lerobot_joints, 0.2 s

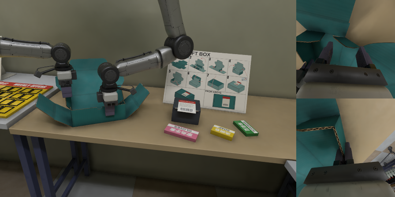R joints 6 26 -109 106 -2 -79 3, -29 -75 48, -1 0 -100, -97 -24 0, 3. L joints -6 36 -77 120 1 -84 4, 72 117 103, 0 0 -100, 97 26 0, 65. Torso joints 604. Base. Camera -770 -123 457, 90 -14 -42, -13 -99 5
{"right_j1.pos": 5.9, "right_j2.pos": 26.4, "right_j3.pos": -108.8, "right_j4.pos": 105.8, "right_j5.pos": -2.3, "right_j6.pos": -78.6, "right_j7.pos": 3.4, "right_grip.pos": 3, "left_j1.pos": -6.5, "left_j2.pos": 36.1, "left_j3.pos": -76.9, "left_j4.pos": 120.2, "left_j5.pos": 1.1, "left_j6.pos": -83.6, "left_j7.pos": 4.5, "left_grip.pos": 69, "t1.pos": 604.3, "forward.pos": 0.0, "left.pos": 0.0, "turn_left.pos": 0.0}

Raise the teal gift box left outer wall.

{"right_j1.pos": 6.0, "right_j2.pos": 26.2, "right_j3.pos": -108.5, "right_j4.pos": 105.0, "right_j5.pos": -1.6, "right_j6.pos": -78.1, "right_j7.pos": 3.1, "right_grip.pos": 0, "left_j1.pos": -6.0, "left_j2.pos": 36.4, "left_j3.pos": -77.1, "left_j4.pos": 120.0, "left_j5.pos": 1.8, "left_j6.pos": -83.1, "left_j7.pos": 3.1, "left_grip.pos": 69, "t1.pos": 604.1, "forward.pos": 0.0, "left.pos": 0.1, "turn_left.pos": 0.0}
